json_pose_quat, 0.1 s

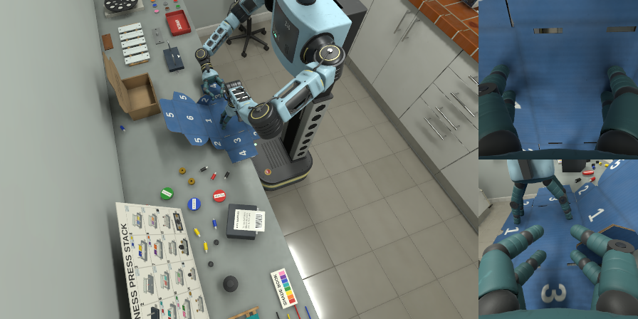R 382 -101 916, -2 96 -28, 100 -1 -9, 30, tips 19 -24 131, 19 22 130, -19 24 132, -19 -24 131. L 339 51 874, 0 0 -100, 100 -1 0, 112, tips 18 66 131, 19 -66 131, -19 -66 132, -19 66 131. Base. Camera 547 744 1883, -14 -43 -89, -94 34 -2
{"right": {"position": [0.382, -0.101, 0.916], "rotation": [0.448, -0.585, -0.545, -0.401], "gripper": 0.030, "thumb": [0.019, -0.024, 0.131], "index": [0.019, 0.022, 0.130], "middle": [-0.019, 0.024, 0.132], "ring": [-0.019, -0.024, 0.131]}, "left": {"position": [0.339, 0.051, 0.874], "rotation": [0.002, 0.711, 0.703, 0.000], "gripper": 0.112, "thumb": [0.018, 0.066, 0.131], "index": [0.019, -0.066, 0.131], "middle": [-0.019, -0.066, 0.132], "ring": [-0.019, 0.066, 0.131]}, "base": [0.000, 0.000, 0.000]}

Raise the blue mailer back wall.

{"right": {"position": [0.412, -0.074, 0.912], "index": [0.019, 0.022, 0.131], "ring": [-0.019, -0.025, 0.132]}, "left": {"position": [0.337, 0.051, 0.865], "rotation": [-0.010, 0.712, 0.702, -0.013], "gripper": 0.101, "thumb": [0.018, 0.060, 0.134], "index": [0.019, -0.064, 0.133], "middle": [-0.019, -0.063, 0.133], "ring": [-0.019, 0.058, 0.134]}}
